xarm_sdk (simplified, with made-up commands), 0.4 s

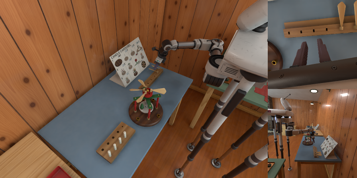R 677 -123 186, 26 4 -96, 14 -99 -1, 24. Base. Camera 228 832 990, 40 -57 -72, -81 -58 0
arm.set_servo_cartesian([677.1, -123.0, 185.5, -179.6, -15.5, 7.9])
arm.set_gripper_position(185)
base.move(0.0, 0.0, 0.0)

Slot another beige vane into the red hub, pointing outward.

arm.set_servo_cartesian([702.7, -214.1, 125.0, -179.8, -14.8, 1.6])
